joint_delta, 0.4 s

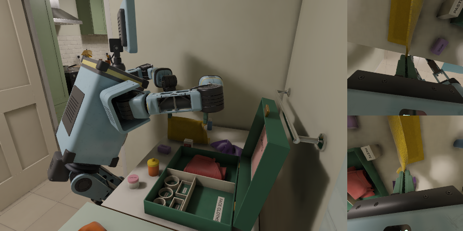R joints 132 52 -102 107 -82 86 -70, 496 -262 955, 0 1 -100, 83 56 1, 3. L joints 126 1 -92 100 -82 87 44, 374 -83 958, 0 0 -100, -82 -57 0, 3. Torso joints 397. Base. Camera -237 -1012 1389, 53 77 -36, 82 -57 0

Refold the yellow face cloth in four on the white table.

R491535478543477474507497 L483475481509477480534499 B500500500
